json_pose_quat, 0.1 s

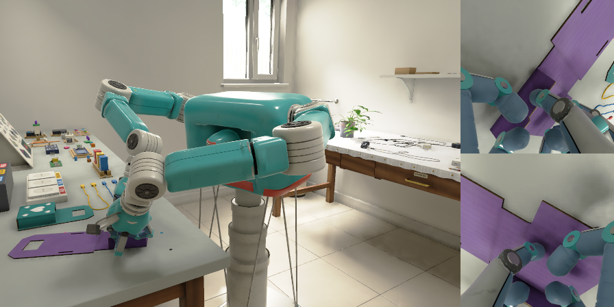R 518 14 15, 38 3 -92, -46 87 -16, 6, tips 0 0 123, 19 0 91, 0 19 91, -19 0 91. L 563 81 32, -2 -62 -79, 80 -48 36, 5, tips 0 0 124, 19 0 91, 0 -19 91, -19 0 91. Base. Camera 896 705 375, -73 -65 -22, -66 75 0
{"right": {"position": [0.518, 0.014, 0.015], "rotation": [0.192, -0.251, 0.948, -0.035], "gripper": 0.006, "thumb": [0.000, 0.000, 0.123], "index": [0.019, 0.000, 0.091], "middle": [0.000, 0.019, 0.091], "ring": [-0.019, 0.000, 0.091]}, "left": {"position": [0.563, 0.081, 0.032], "rotation": [0.287, 0.846, 0.423, -0.154], "gripper": 0.005, "thumb": [0.000, 0.000, 0.124], "index": [0.019, 0.000, 0.091], "middle": [0.000, -0.019, 0.091], "ring": [-0.019, 0.000, 0.091]}, "base": [0.000, 0.000, 0.000]}

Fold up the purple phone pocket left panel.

{"right": {"position": [0.517, 0.016, 0.013], "rotation": [0.188, -0.252, 0.949, -0.034], "gripper": 0.010, "thumb": [0.000, -0.004, 0.125], "index": [0.020, 0.000, 0.091], "middle": [0.000, 0.019, 0.092], "ring": [-0.020, 0.000, 0.091]}, "left": {"position": [0.560, 0.075, 0.038], "rotation": [0.288, 0.844, 0.423, -0.158], "gripper": 0.007, "thumb": [0.000, 0.001, 0.124], "index": [0.018, 0.000, 0.092], "middle": [0.000, -0.020, 0.092], "ring": [-0.018, 0.000, 0.092]}}
